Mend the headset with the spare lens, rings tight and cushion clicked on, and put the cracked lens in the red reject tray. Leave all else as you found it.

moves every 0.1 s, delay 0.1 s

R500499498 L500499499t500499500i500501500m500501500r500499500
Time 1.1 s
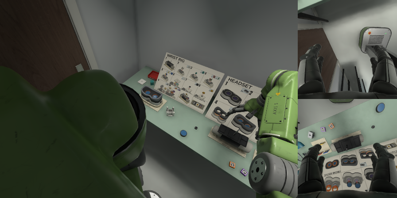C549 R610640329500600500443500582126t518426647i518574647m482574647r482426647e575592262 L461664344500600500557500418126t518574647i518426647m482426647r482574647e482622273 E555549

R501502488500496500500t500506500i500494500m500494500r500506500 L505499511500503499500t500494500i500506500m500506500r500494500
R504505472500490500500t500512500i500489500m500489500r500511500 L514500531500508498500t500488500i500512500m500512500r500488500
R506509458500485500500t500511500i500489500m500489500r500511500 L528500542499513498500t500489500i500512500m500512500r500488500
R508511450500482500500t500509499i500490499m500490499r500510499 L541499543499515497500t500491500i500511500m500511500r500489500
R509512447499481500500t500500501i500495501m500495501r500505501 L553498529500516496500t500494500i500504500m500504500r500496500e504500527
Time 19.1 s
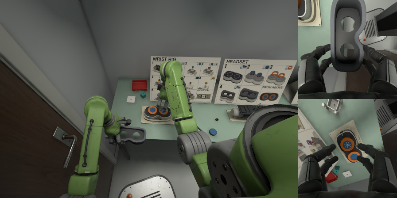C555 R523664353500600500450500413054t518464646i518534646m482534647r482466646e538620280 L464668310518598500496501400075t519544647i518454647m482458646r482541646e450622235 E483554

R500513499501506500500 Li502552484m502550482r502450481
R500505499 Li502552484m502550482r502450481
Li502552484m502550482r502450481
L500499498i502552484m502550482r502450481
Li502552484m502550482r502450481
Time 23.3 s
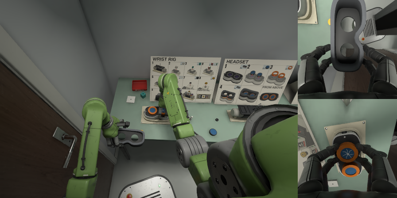C555 R522682354500600500503500400037t519474646i518527646m482527646r482473646e538627279 L463668308518598499496500400075t519544647i518454646m482458646r482541646e449622233 E483554

R500498499500457500500 Li502552484m502550482r502450482
R500498499500465500500 Li502552484m502550482r502450482
R500498499500478501500 Li502552484m502550482r502450482
R500499499500491501500 Li502552484m502550482r502450482
Li502552484m502550482r502450482
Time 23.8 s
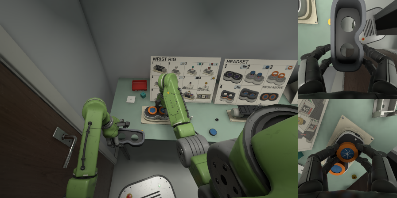C555 R522682354500600500553500415037t519474646i518527646m482527646r482473646e538625278 L463668308518598499496500400075t519544647i518454646m482458646r482541646e449622233 E483554

Li502552484m502550482r502450482
R500498499t499520493i501470489m501469488r501531488 Li502552484m502550482r502450482
Rt499509497i501486496m501486496r501515496 Li502552484m502550482r502450482
Rt500499500i500500501m500500501r500500501 Li502552484m502550482r502450482
Ri500501500m500501500r500499500 Li502552484m502550482r502450482
Rt500499500i500501500m500501500r500499500 Li502552484m502550482r502450482
Rt500499500i500501499m500501499r500499499 Li502552484m502550482r502450482
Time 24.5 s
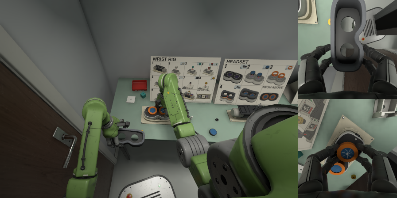C555 R522682354500600500553500415042t519472646i518529647m482529647r482471647e538625278 L463668308518598499496500400075t519544647i518454646m482458646r482541646e449622233 E483554

Rt500498499i500501499m500501499r500498499 Li502552484m502550482r502450482
Rm500501499 Li502552484m502550482r502450482
Rt500499500r500499500 Li502552484m502550482r502450482
R500492499 Li502552484m502550482r502450482
R500482499 Li502552484m502550482r502450482
R500482499 Li502552484m502550482r502450482
Rt499499501i500501501m500501501 Li502552484m502550482r502450482
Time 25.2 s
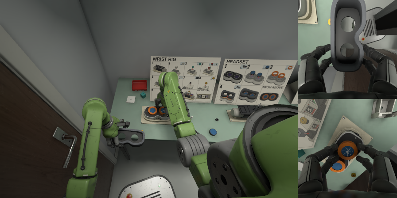C555 R522678354500600500553500415045t519470646i518531645m482531646r482469646e538623279 L463668308518598499496500400075t519544647i518454646m482458646r482541646e449622233 E483554

Rr500499501 Li502552484m502550482r502450482
Rt499499501i500501501 Li502552484m502550482r502450482
Rt500499500 Li502552484m502550482r502450482
Rt500499500 Li502552484m502550482r502450482
Li502552484m502550482r502450482
R500500499 Li502552484m502550482r502450482
Li502552484m502550482r502450482
Li502552484m502550482r502450482
Li502552484m502550482r502450482
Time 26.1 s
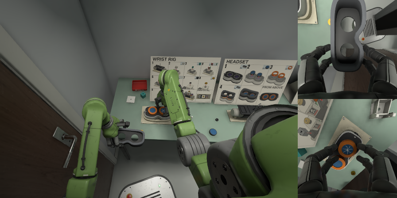C555 R522676354500600500553500415048t519468647i518532647m482532646r482468647e538623279 L463668308518598499496500400075t519544647i518454646m482458646r482541646e449622233 E483554

Li502552484m502550482r502450482
R500499499500504500500t500504500i500496500m500496500r500504500 Li502552484m502550482r502450482
R500499499500515500500t500510500i500491500m500491500r500510500 Li502552484m502550482r502450482
R500500499501529500500t500512500i500488500m500488500r500512500 Li502552484m502550482r502450482
R500500498500541500500t500512500i500488500m500488500r500513500 Li502552484m502550482r502450482
R500499498500549500500t500504499i500495499m500495499r500506499 Li502552484m502550482r502450482
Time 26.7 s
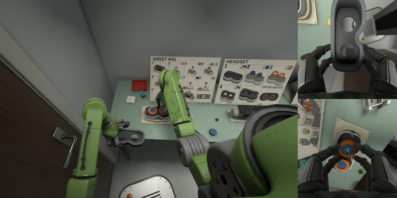C555 R522676354500600500525500403029t519478647i518523647m482523647r482477647e538624279 L463668308518598499496500400075t519544647i518454646m482458646r482541646e449622233 E483554

R500499499500551500500t500501500i500499500m500499500r500501500 Li502552484m502550482r502450482
R500499500500551500500t500502500i500497500m500497500r500503500 Li502552484m502550482r502450482
R500499500500552500500t500510497i500487496m500487496r500514495 Li502552484m502550482r502450482
R500499499500553500500t500501500i500500501m500500501r500501500 Li502552484m502550482r502450482
R500499499500552500500t500501500i500499500m500499500r500502500 Li502552484m502550482r502450482
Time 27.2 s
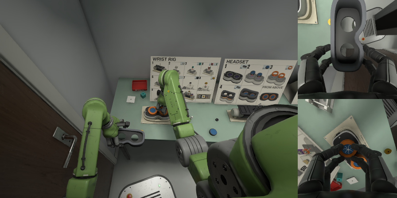C555 R522676354500600500427500432009t519487645i518512645m482513645r482489644e538629279 L463668308518598499496500400075t519544647i518454646m482458646r482541646e449622233 E483554

R500500499500552500500t500497502i500504502m500503502r500495502 Li502552484m502550482r502450482
R500500499500552500500r500498501 Li502552484m502550482r502450482
R500500499500552500500 Li502552484m502550482r502450482
R500499499500552500500 Li503552484m502550482r502450482
R500499499500549500500 Li503552484m502550482r502450482
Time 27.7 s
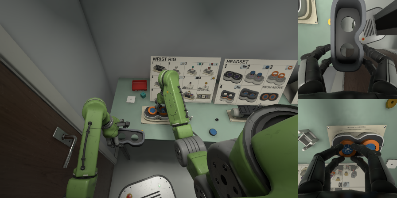C555 R522676354500600500403500523016t519484647i518516647m482516647r482484646e538633280 L463668308518598499496500400075t519544647i518454646m482458646r482541646e449622233 E483554

R500499499500541500500 Li503552484m502550482r502450482
R500499499500530500500 Li503552484m502550482r502450482
R500499499500516500500 Li503552484m502550482r502450482
Li503552484m502550482r502450482
Li503552484m503550482r503450482
